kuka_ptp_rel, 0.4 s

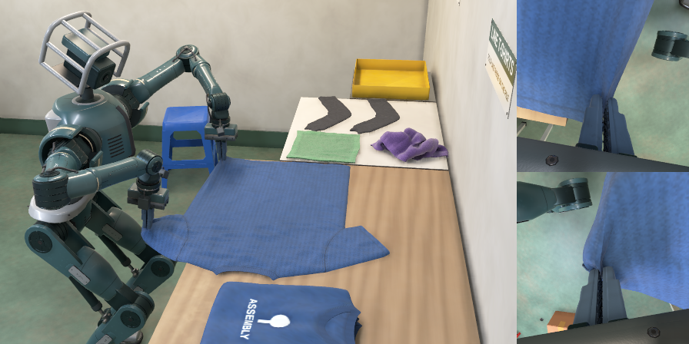R joints 124 71 -122 135 -76 86 -30, 289 -266 839, -13 1 -99, 99 -1 -13, 3. L joints 121 51 -124 117 -76 73 -32, 404 222 834, 0 -1 -100, -100 0 0, 4. Torso joints 249. Base. Camera 923 -1801 1836, -17 87 -46, 98 18 -2

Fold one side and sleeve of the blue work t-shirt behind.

R: PTP_REL {A1 -0.08, A2 -0.10, A3 0.06, A4 -0.09, A5 0.26, A6 0.08, A7 0.02}
R: GRIP(0.6)
L: PTP_REL {A1 0.02, A2 0.14, A3 -0.01, A4 0.20, A5 -0.07, A6 0.02, A7 0.08}
L: GRIP(0.0)
